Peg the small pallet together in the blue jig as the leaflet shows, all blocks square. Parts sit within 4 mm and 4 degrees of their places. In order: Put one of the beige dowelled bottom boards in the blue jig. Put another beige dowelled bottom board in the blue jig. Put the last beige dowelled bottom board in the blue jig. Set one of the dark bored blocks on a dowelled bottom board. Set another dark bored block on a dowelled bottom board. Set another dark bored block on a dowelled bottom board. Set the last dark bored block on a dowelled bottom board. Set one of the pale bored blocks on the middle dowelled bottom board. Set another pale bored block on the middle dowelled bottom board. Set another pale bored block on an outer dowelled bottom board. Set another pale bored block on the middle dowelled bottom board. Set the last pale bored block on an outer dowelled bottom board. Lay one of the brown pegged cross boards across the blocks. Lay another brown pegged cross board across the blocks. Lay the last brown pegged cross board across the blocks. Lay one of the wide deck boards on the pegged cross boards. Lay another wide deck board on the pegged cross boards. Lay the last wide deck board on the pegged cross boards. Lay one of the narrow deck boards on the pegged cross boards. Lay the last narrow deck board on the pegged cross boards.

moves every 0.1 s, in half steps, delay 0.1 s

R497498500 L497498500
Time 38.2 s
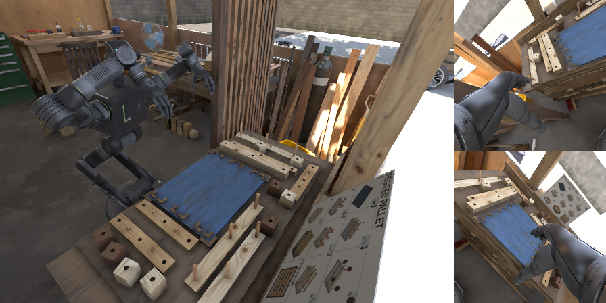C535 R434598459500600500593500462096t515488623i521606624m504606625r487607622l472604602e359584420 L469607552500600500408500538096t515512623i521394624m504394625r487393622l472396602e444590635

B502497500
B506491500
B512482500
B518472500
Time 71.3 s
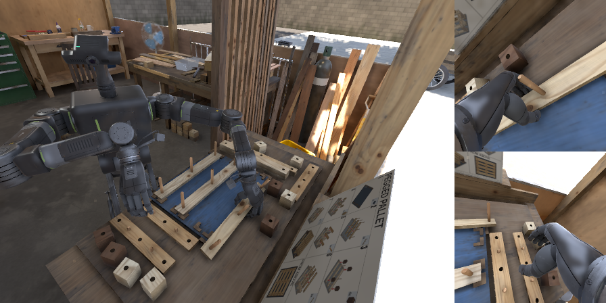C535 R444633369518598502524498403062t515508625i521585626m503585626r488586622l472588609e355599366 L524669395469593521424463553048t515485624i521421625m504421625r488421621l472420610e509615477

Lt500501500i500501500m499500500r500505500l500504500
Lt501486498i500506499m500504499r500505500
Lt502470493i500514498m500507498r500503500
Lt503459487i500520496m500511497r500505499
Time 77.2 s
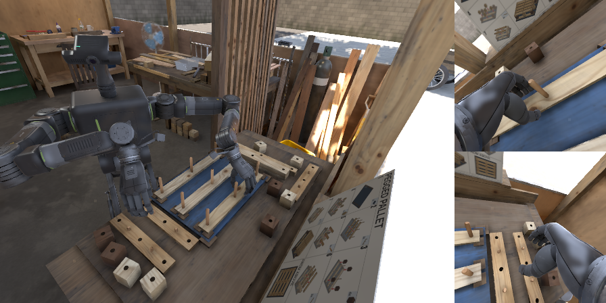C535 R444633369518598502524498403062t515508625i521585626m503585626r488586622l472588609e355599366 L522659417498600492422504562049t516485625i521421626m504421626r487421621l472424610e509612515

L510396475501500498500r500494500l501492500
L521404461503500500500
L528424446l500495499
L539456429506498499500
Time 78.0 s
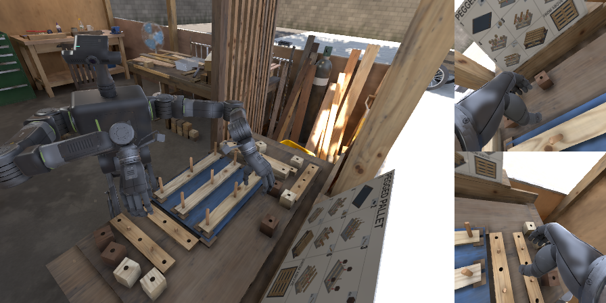C535 R444633369518598502524498403062t515508625i521585626m503585626r488586622l472588609e355599366 L535643393498600497421501561060t515491625i521416625m504416626r487415621l472413609e511608488

L551546407
L543548420502498497500
L534544438502498497500
L522536459
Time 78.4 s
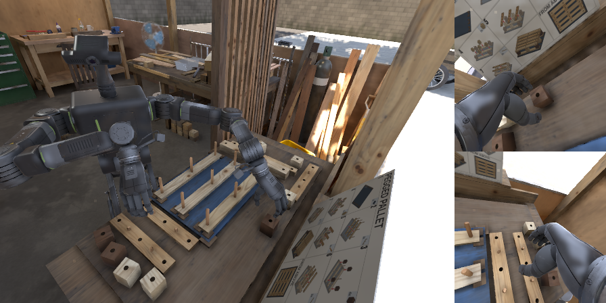C535 R444633369518598502524498403062t515508625i521585626m503585626r488586622l472588609e355599366 L543651379499600500421499561060t515491625i521416625m504416626r487415621l472413609e509610473

L513526477
hold
L498504499
hold
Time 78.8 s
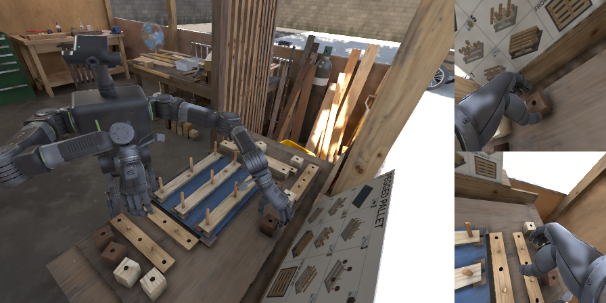C535 R444633369518598502524498403062t515508625i521585626m503585626r488586622l472588609e355599366 L546655374500600500420500561060t515491625i521416625m504416626r487415621l472413609e506612466

hold
R491500495500504500500t500501500i500499500m501499500r499499500l500499500 L499508502
R480502489502510501500 L499518502500498500500
R466504478503518502500l500499500 L499530502
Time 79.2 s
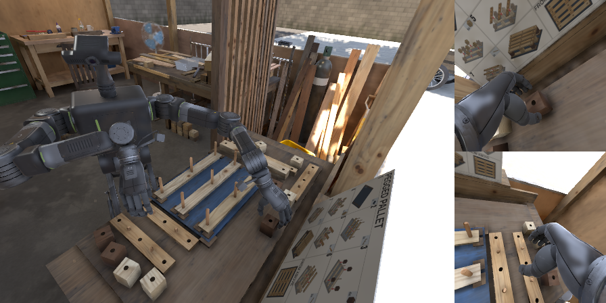C535 R444633368518598502523498403061t515509625i521585626m504585626r487585622l473588609e355599366 L546657374500600500420500560060t515491625i521416625m504416626r487415621l472413609e506613466

R454508471505524504500 L497532500
R441510461503532505500 L497526500
R432512457505536507500e468494492 L498516503t500498500i500502500m500503500r500503500l500504500
R429512454505538507500e461474495 L498504503498498499500t500492500i500508500m500509500r500509500l500507500
